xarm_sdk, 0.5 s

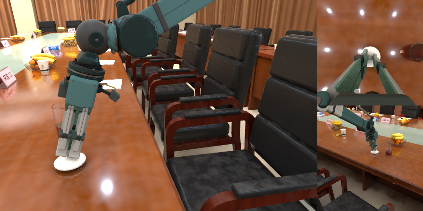R 224 -1220 838, 1 -33 -94, -100 -3 0, 19. Camera 825 -1094 1172, -91 20 -36, 22 98 -2
arm.set_servo_cartesian([224.2, -1220.0, 838.0, 180.0, -19.2, -88.4])
arm.set_gripper_position(97)

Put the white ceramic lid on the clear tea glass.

arm.set_servo_cartesian([223.1, -1219.6, 925.6, 180.0, -19.2, -88.4])
arm.set_gripper_position(0)
